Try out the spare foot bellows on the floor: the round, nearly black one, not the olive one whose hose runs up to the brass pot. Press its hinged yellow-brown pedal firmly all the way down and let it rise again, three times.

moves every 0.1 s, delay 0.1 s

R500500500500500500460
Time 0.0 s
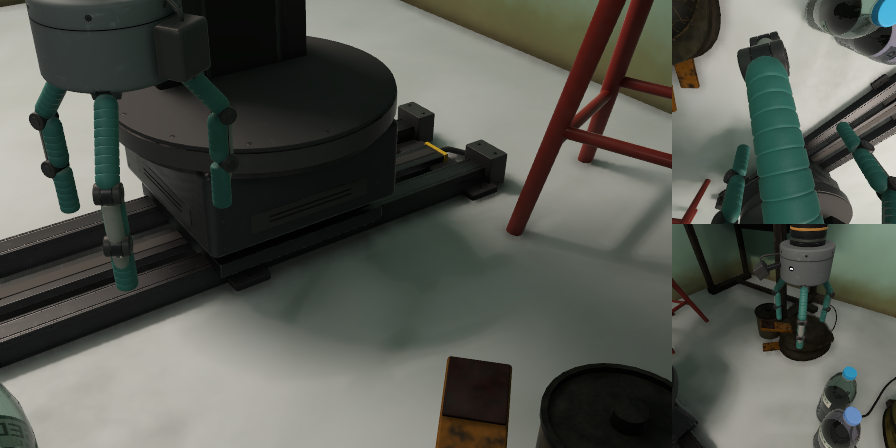C533 R460588382500600500417500444128e462470421

R508500501500500500460
R521500502500500500460
R535501504500500500460
R545502505500500500460
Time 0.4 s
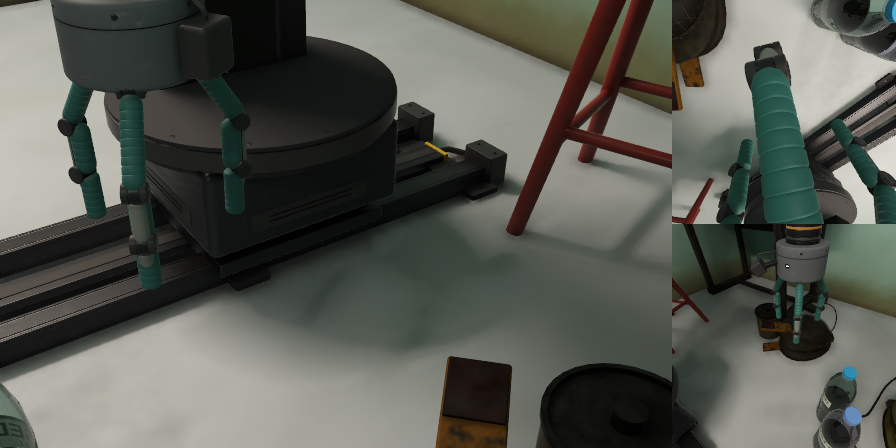C533 R466588383500600500417500444111e465470421

R550503506500500500460
R552504507500500500460
R552505506500500500460
R551507506500500500460
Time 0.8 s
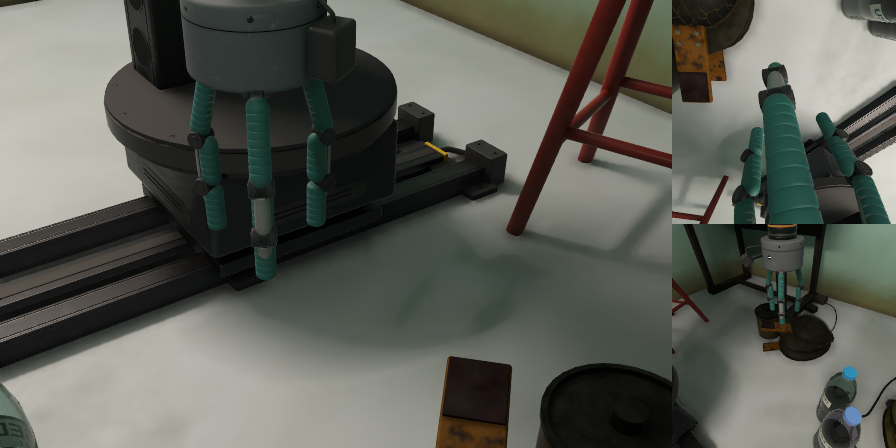C533 R487590385500600500417500444075e480469421

R551510506500500500460
R550512506500500499460
R549515505500500499460
R548519505500499500460
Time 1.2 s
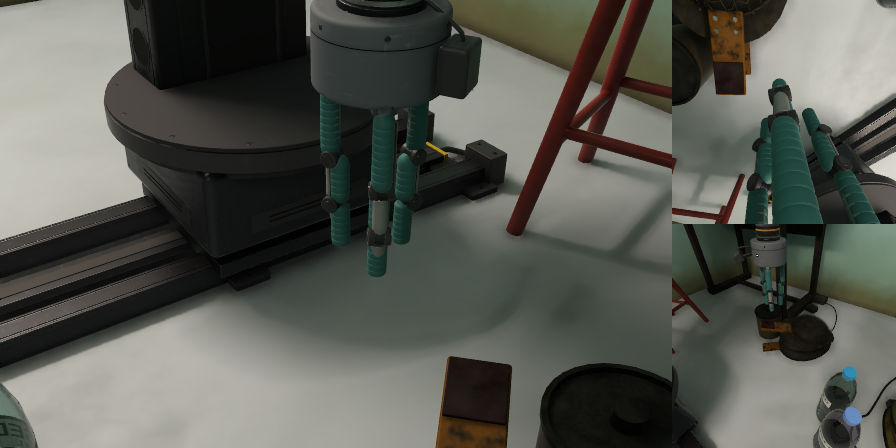C533 R509594388500600500417500445039e496472421

R546525505500499500465
R542529505499500499500
R533530504
R523527503
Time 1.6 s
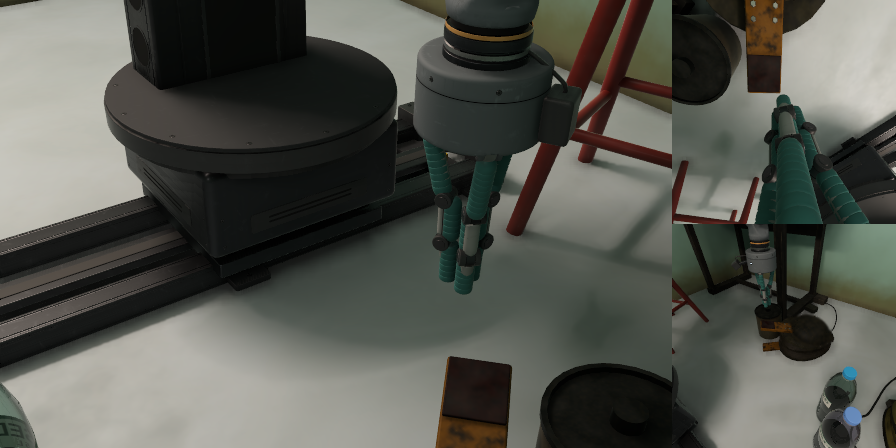C533 R528605390500600501417500444003e511482420

R512518501
R504507500
hold
hold
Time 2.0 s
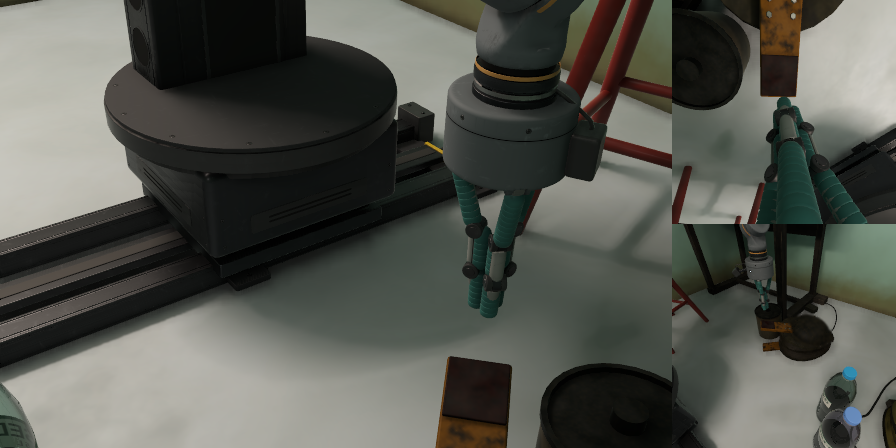C533 R532612390500600500417500444002e517489420

R500511498
R500522497
R500530497
R500530496
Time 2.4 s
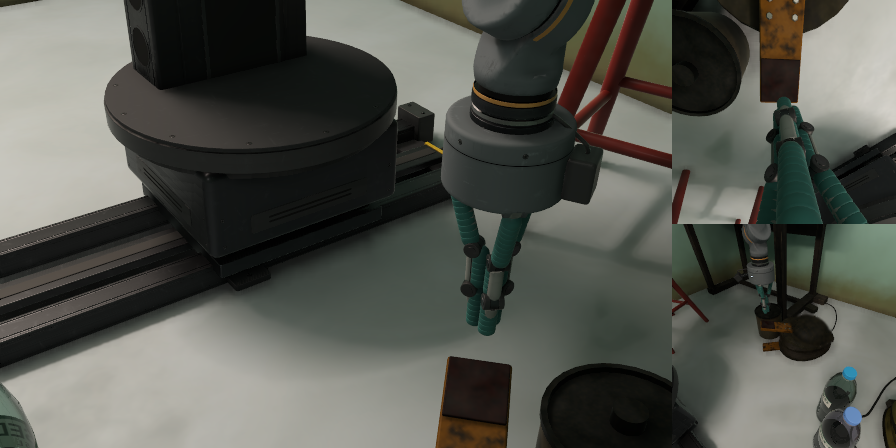C533 R532618390500600501417500444002e517493419

R499531497
R499530499
R500528500
R501527502
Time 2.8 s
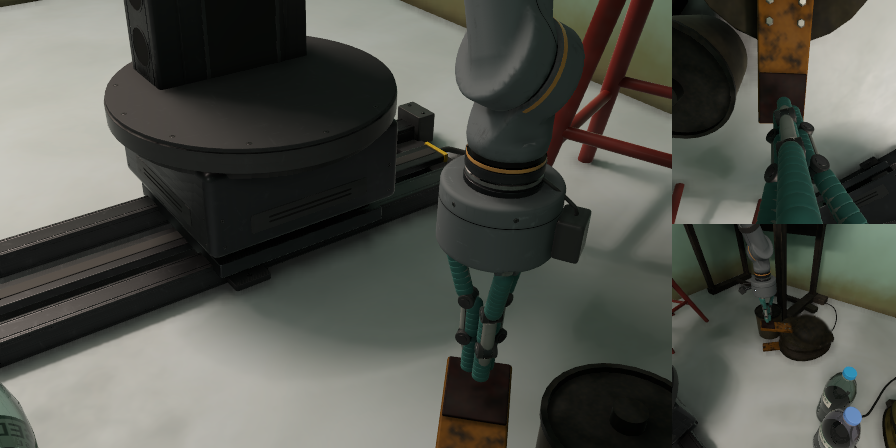C533 R532631389500600501417500444002e518506417

R502531505
R502537508
R501541508
R501540507
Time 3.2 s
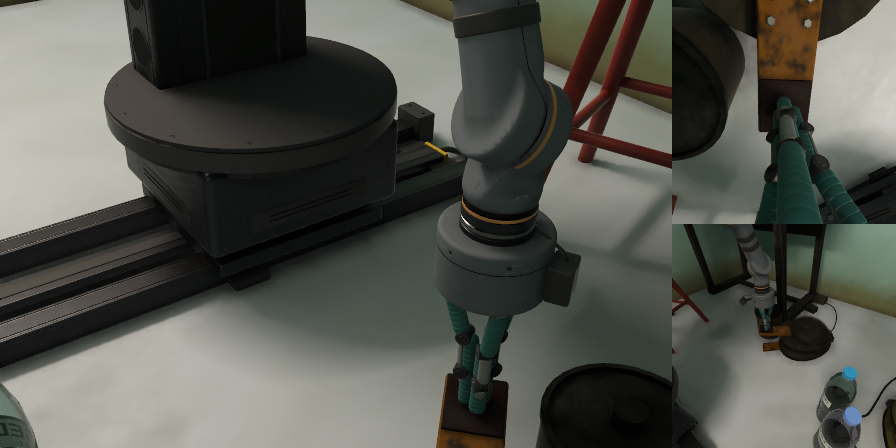C533 R533644391500600501417501444002e519518418

R500534505
R500528503
R500522502
R499517501
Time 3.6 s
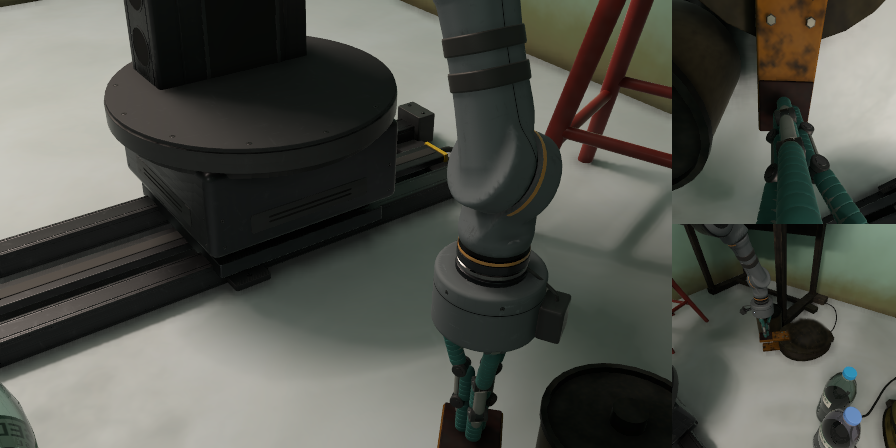C533 R533655393500600501417501444002e519531420

R499513501
R499512500
R499511500
R499511500
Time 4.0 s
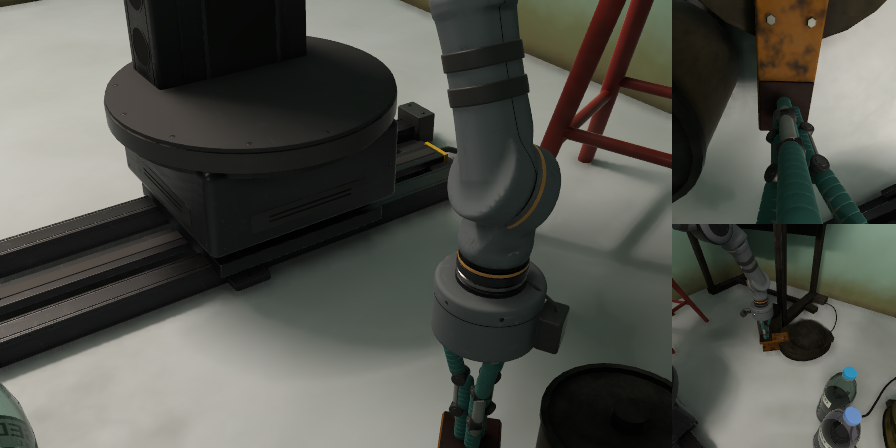C533 R534658393500600500417500444002e519535422

R499512500
R499513500
hold
hold
R499500499
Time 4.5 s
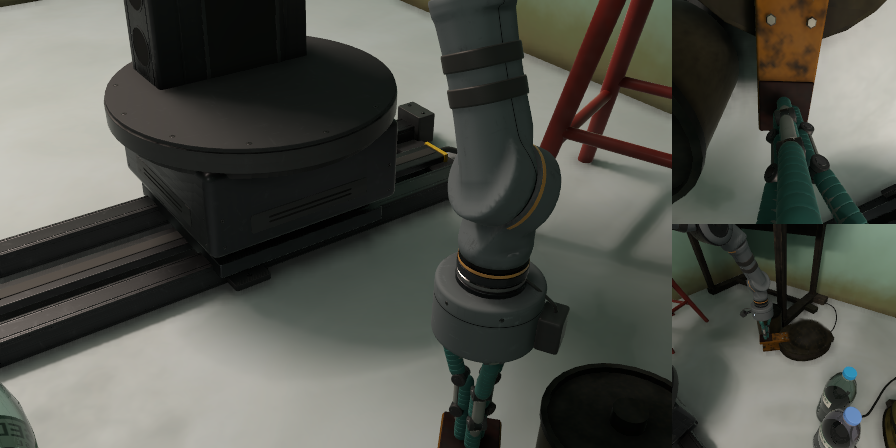C533 R534658393500600500417500444002e519535422

R499486497
R498469494
R497459492
R497456490
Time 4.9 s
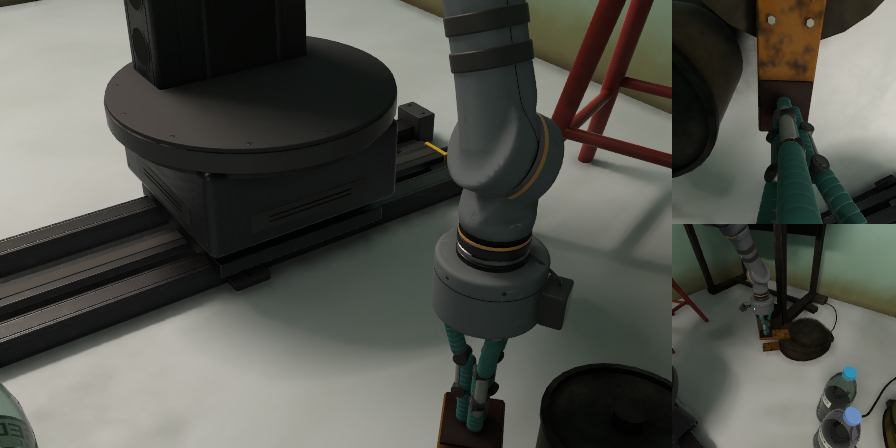C533 R533647392501600500417501444002e519526419

R497458490
R498470494
R499483499
R500502501
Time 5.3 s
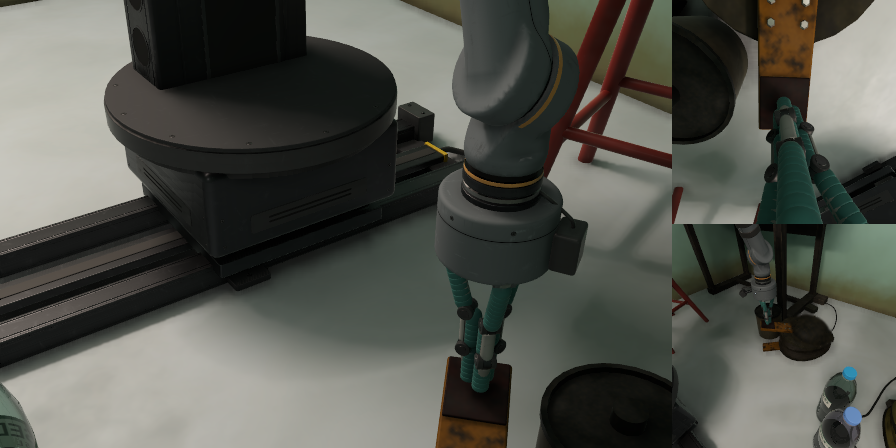C533 R532632389501600500417500444002e518509417

R500518502
R501533506
R501539508
R501544509
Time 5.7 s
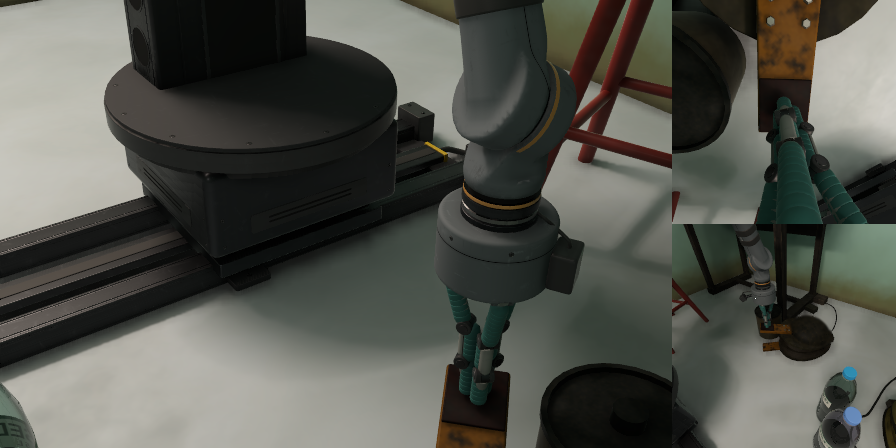C533 R533640390501600501417501444002e519514417

R501543507
R500536505
R500529503
R499521501
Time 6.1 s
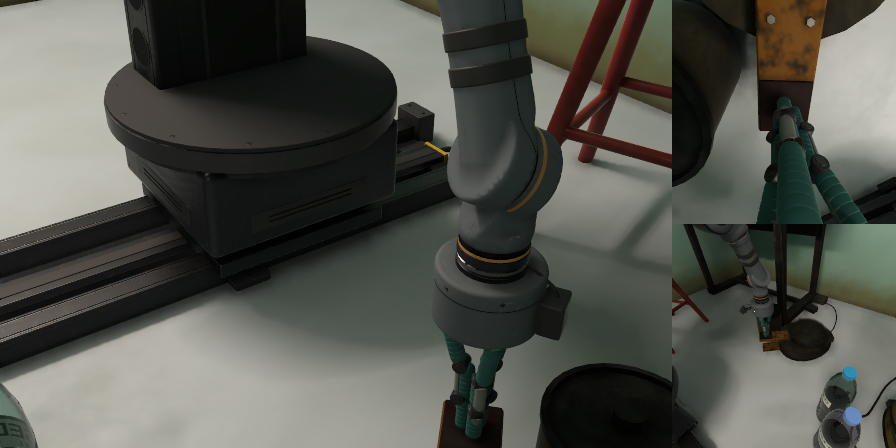C533 R533654393500600501417501444002e519529420

R499517501
R499513500
R499512500
R499511500
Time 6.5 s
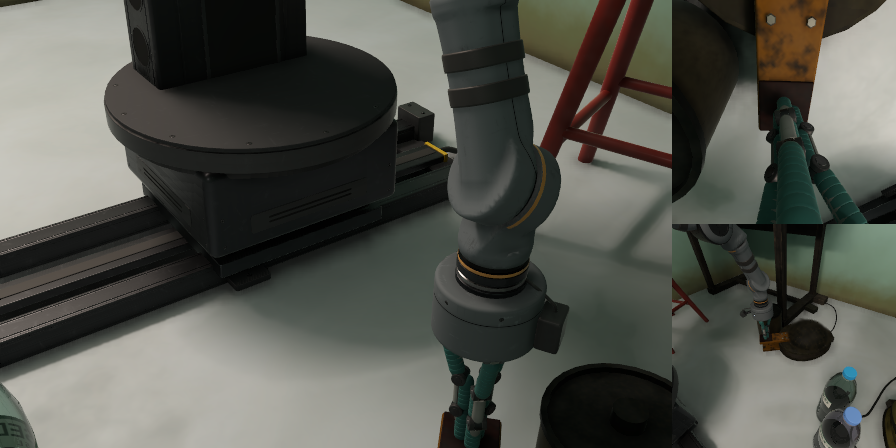C533 R534658393500600500417500444002e519535422

R499512500
hold
R499510500
R499500499
R498486497
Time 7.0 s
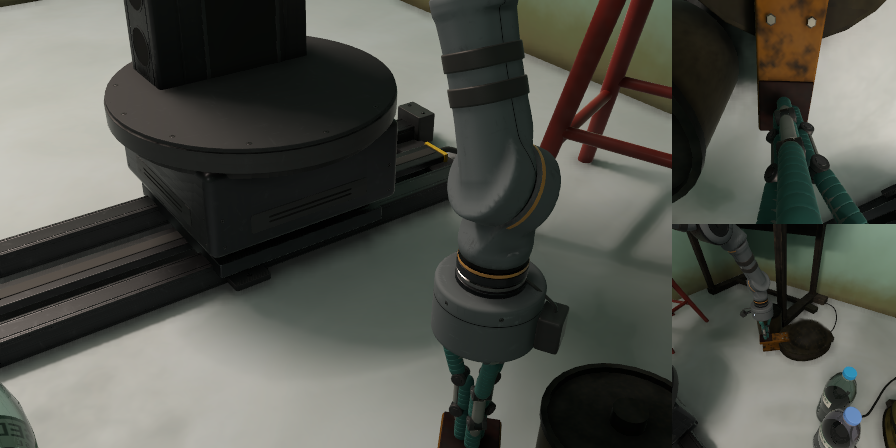C533 R534658393500600500417500444002e519535422

R498469494
R497459491
R497456490
R497458490
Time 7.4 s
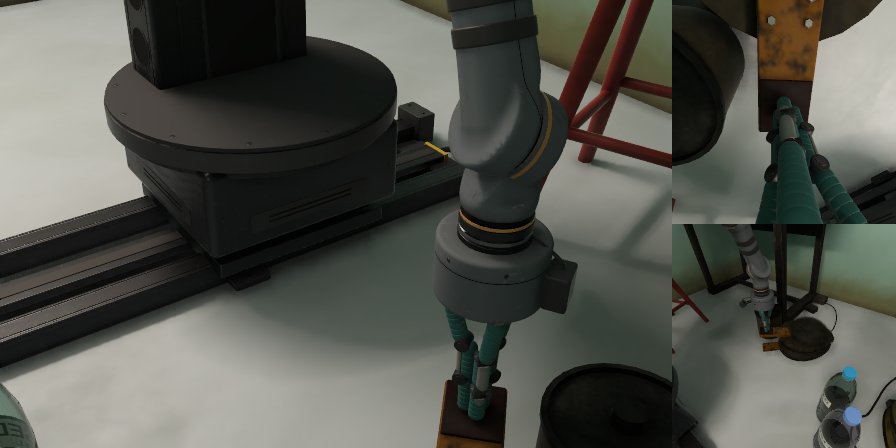C533 R533642391501600500417501444002e519520418

R498470494
R499484499e496487501
R500502501
R500518502
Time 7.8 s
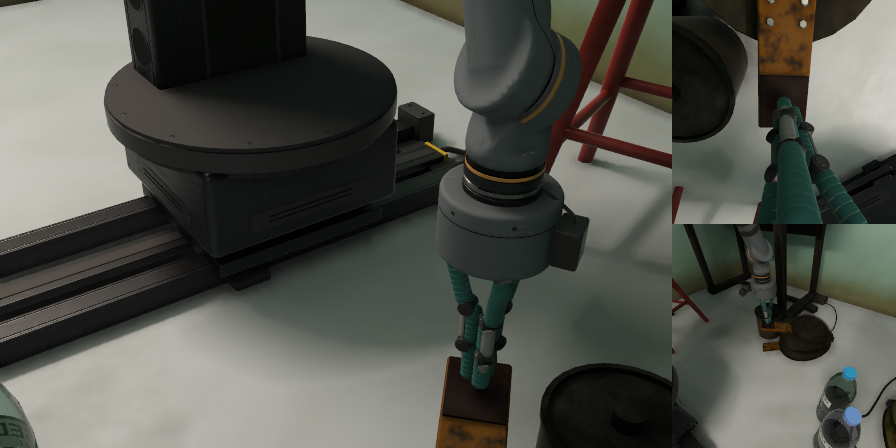C533 R532632389500600500417500444002e518508417

R502532506
R502539508
R502544509
R501543507
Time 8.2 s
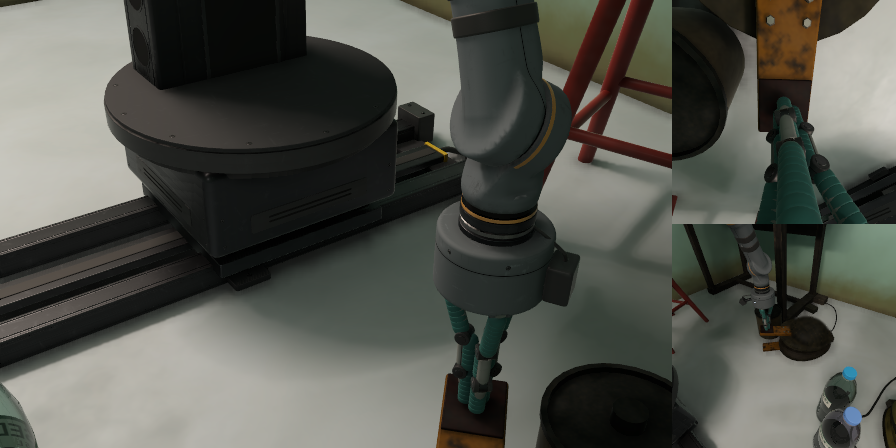C533 R533644391500600501417501444002e518518418

R501536505
R500529503
R500522501
R500517501
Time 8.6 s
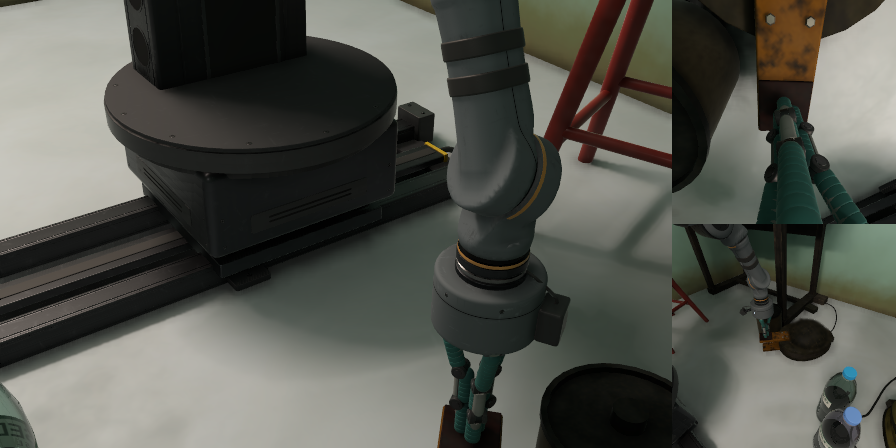C533 R533656393500600501417501444002e519532421

R499513500
R499511500
R499511500
R500512500
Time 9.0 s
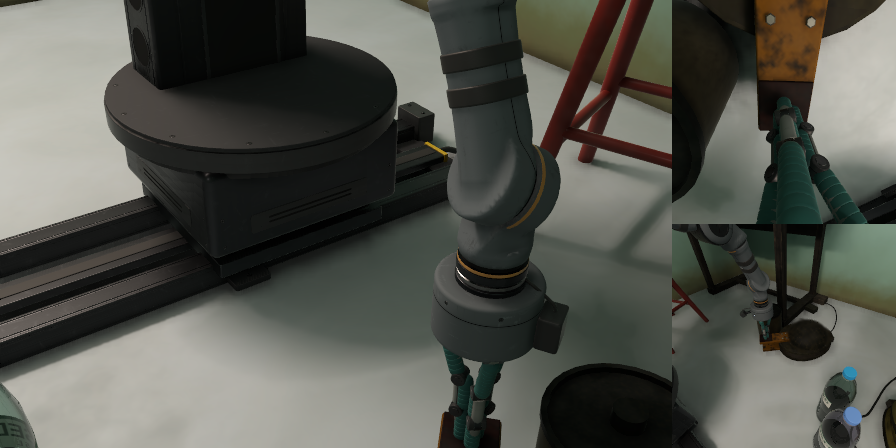C533 R533658393500600500417500444002e519535422

hold
hold
R499500499
R499486497
R498469494
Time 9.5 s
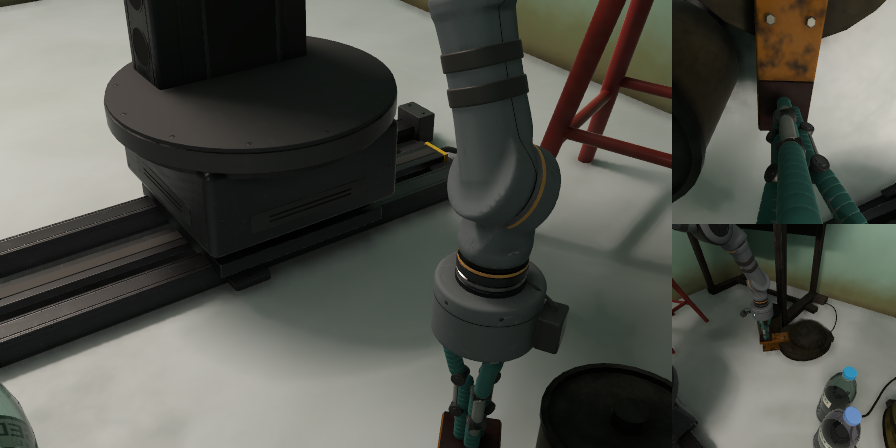C533 R533657393500600500417500444002e519534421

R498459491
R497453489
R497451490500500501540
R498448494500500501540
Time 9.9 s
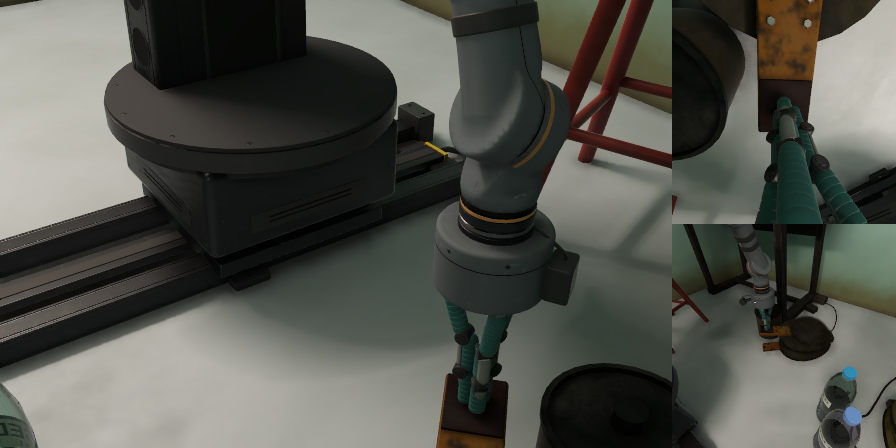C533 R533639390501600500417501444002e518515417

R500445499500500501540
R500442499500500500540
R500443500501500500540
R499443501501500501540
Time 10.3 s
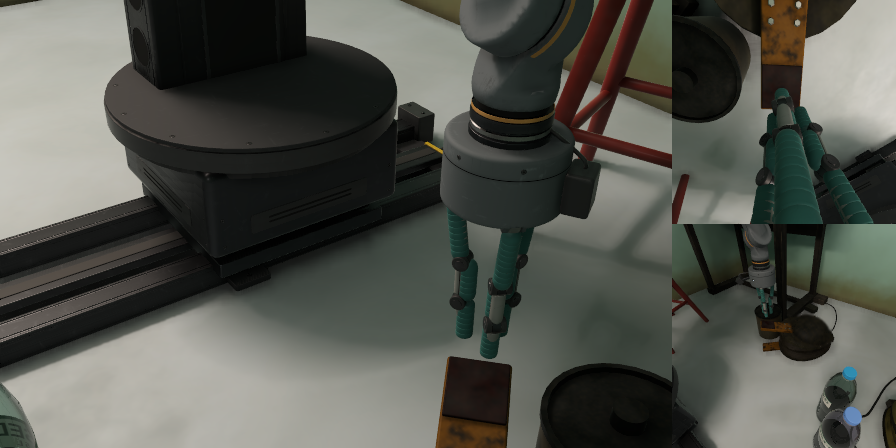C533 R532616388500600499417500444027e517494418

R500445501501500501540
R500455501501500500540
R500467501501500500540
R499483501501500501540
